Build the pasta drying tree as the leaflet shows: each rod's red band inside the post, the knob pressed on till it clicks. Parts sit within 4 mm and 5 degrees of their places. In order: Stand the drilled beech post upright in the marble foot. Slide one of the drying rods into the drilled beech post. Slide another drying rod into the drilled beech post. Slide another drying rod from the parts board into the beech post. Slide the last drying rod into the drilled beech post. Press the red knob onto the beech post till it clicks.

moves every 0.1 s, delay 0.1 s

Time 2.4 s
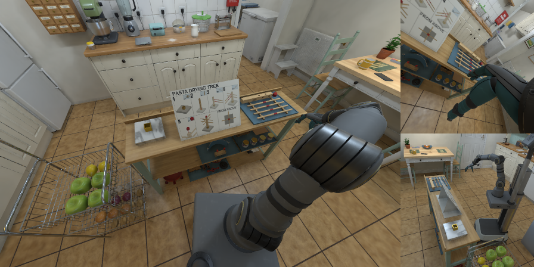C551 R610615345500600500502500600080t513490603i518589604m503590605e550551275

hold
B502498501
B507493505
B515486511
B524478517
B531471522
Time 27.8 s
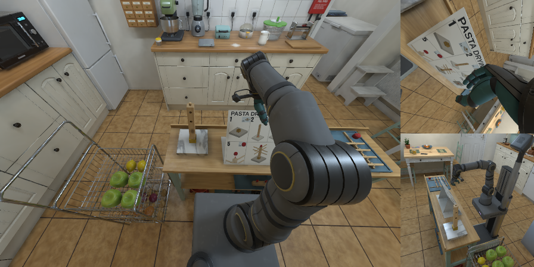C551 R562595338536569438531554578028t513519605i518560605m503560605e538548268

R576503491506498509500
R576508490507498509500
R574513489507498508500
R574518488507498508500
R572524488507498508500
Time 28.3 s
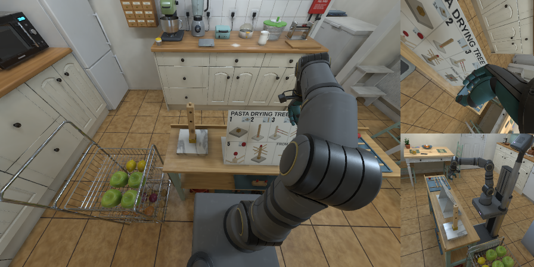C551 R595597335527579444522551583028t513519605i518560605m503560605e542549271

R570530489507498508500
R567536490507497508500
R563540490508497508500
R557542491511497507500
R550543491514498507500
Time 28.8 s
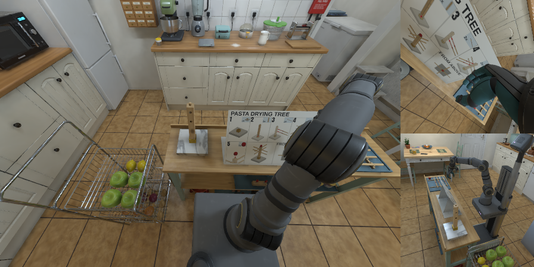C551 R622611330518586453514545588028t513519605i518560605m503560605e552553282

R543543492519497506500
R539543493522497506500
R535544493525497506500
R534545493526497506500
R532548493526498506500
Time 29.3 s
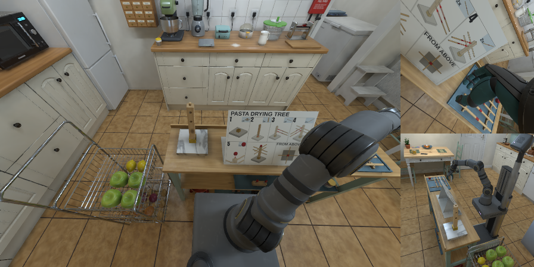C551 R637626328512596475507525597028t513519605i518560605m503560605e563558283

R531550494526498505500
R530553495526497505500
R527553496525497505500
R523547496522497505500
R517538498518498504500
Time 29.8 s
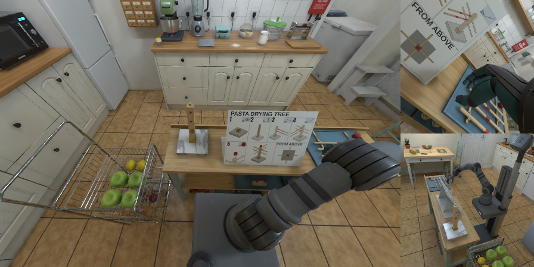C551 R650647326504599509503491599028t513519605i518560605m503560605e581569280

R510524499512499503500
hold
hold
hold
hold
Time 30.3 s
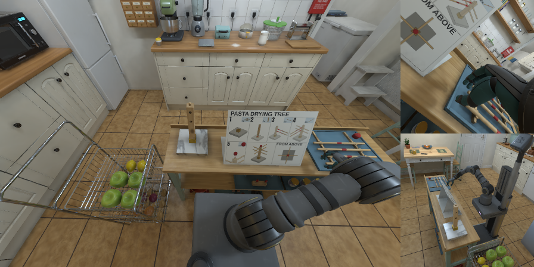C551 R655657326500597525503475597028t513519605i518560605m503560605e591579276

hold
hold
R498500502
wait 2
R499500501
hold
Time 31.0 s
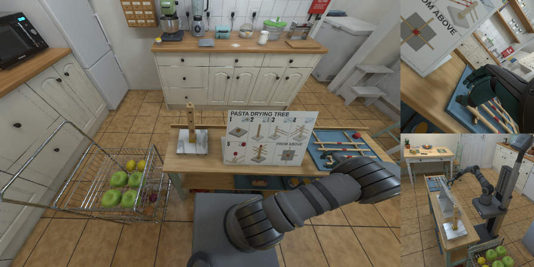C551 R654657327500597526503474597028t513519605i518560605m503560605e590579276

hold
B500499500
B500490500
B500475500
B500459500
B500448500
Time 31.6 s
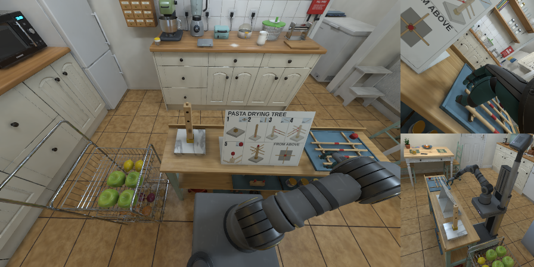C551 R655656326500597526503474597028t513519605i518560605m503560605e589578276

B500444501
B500446501
B500454500
B500468500
B500484500
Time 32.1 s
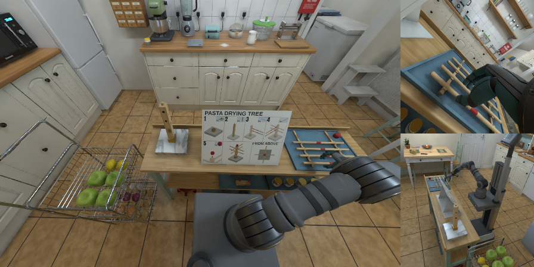C551 R654657327500597526503474597028t513519605i518560605m503560605e588579276

hold
hold
hold
hold
R500509504t500505500i500496500m500495500
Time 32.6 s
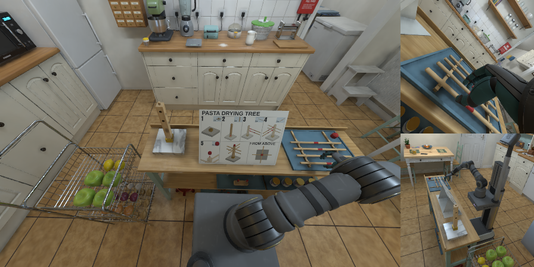C551 R654657327500597526503474597028t513519605i518560605m503560605e590579276

R501518507
R501525509i500496500
R502525508500500499500t500504499i500499500
R501518506t500508498i500496499m500498499
Rt500499500i500499500m500499500
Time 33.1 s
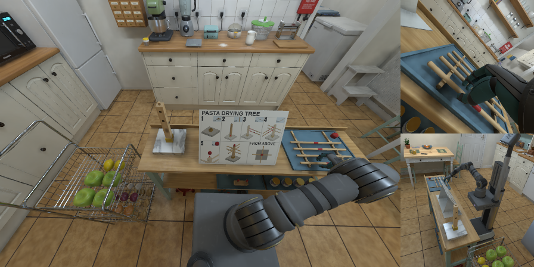C551 R655665329500597526502474597016t513527604i517555605m503555605e593584278

hold
Rt500499501i500500501m500498501
Rt500503500i500496500m500495500
Rt500505500m500494500
Rt500505500i500495500m500494500
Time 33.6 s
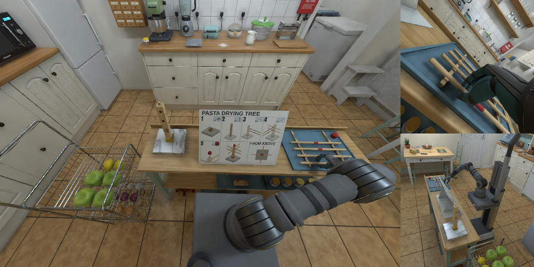C551 R655666329501597526502474597012t513527604i517552605m503551606e593584278

Rt500499500i500496500m500499499
Ri500495500m500500499
Rt500505498i500498499m500496498
Rt501512497i500495498m500494499
Rt501516495i500492496m501493498
Rt501515495i499491496m501493497
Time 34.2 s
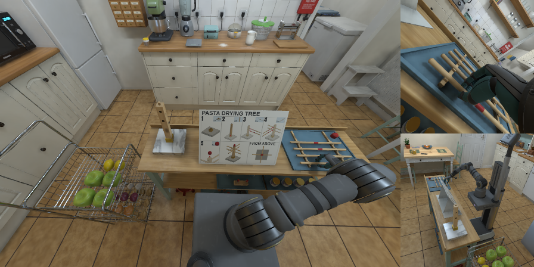C551 R655666329501597526502474597007t513529604i518549605m503549606e593584278

R500498501
R499486501
R496471502i500492497m500493497
R487455506496500500500
R476446510491500500500
R466442515487500500500
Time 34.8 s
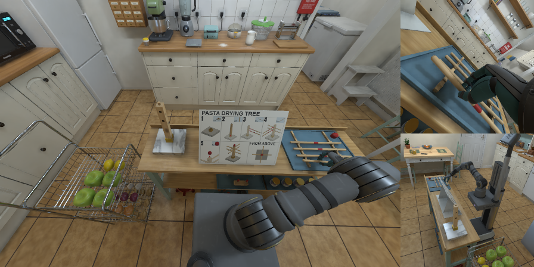C551 R653657330501597524502476597006t513529604i518548605m504548606e588576278

R459442518484500501500
R455443519483500501500
R454444520482500501500
R453444520482500501500
R453444520482500501500
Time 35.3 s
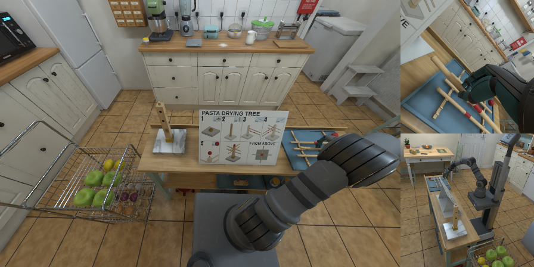C551 R638636336500600505502495600006t513529604i518548605m504548606e573562281

R453445520482500500500
R453445520482500500500
R452446520482500500500
R451448519482500501500
R448451518482500501500
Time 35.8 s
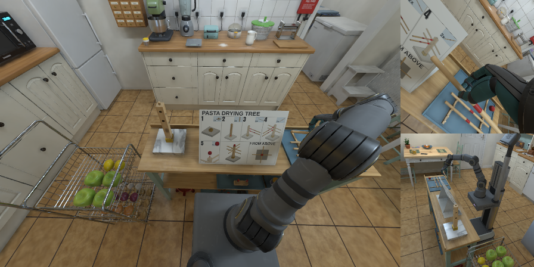C551 R619614343500598480502520598006t513529604i518548605m504548606e558555282

R446453517482500501500
R443456516482500500500
R441459515482500500500
R438463513482500500500
R437466512483501501500
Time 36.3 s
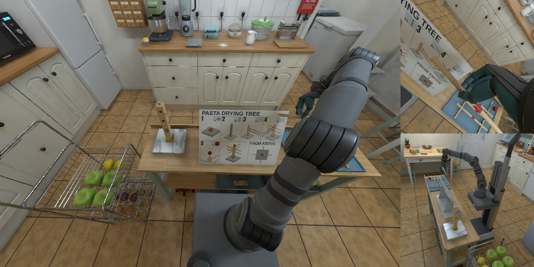C551 R597595349500590457502543590006t513529604i518548605m504548606e552554285

R434469510489500501500
R433471508497500500500t501515495i500493498m500493497
R431473506503500500500
R431476504506500500500
R430479503507500500500
